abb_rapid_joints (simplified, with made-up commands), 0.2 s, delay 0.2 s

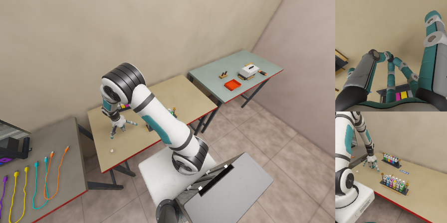R joints -26 42 104 0 34 23, 532 231 65, 0 0 -100, 100 5 0, 10, tips 0 -13 147, 97 -31 141, 7 10 147, -8 11 146, -100 -33 140. Torso joints 785. Base. Camera 5 151 861, 49 -31 -82, -53 -85 0
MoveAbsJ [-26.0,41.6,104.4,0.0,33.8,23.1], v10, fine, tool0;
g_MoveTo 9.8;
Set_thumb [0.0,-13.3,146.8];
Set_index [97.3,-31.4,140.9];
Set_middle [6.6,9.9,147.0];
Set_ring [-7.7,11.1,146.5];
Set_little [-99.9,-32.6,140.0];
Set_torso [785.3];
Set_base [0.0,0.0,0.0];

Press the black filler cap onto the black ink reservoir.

MoveAbsJ [-20.6,30.7,114.6,0.2,34.6,53.3], v300, fine, tool0;
g_MoveTo 0.0;
Set_thumb [0.0,3.8,136.2];
Set_index [89.7,-29.2,144.6];
Set_middle [-2.4,-3.6,137.4];
Set_ring [1.7,-1.4,138.1];
Set_little [-100.4,-32.7,139.9];
Set_base [0.0,0.1,0.0];
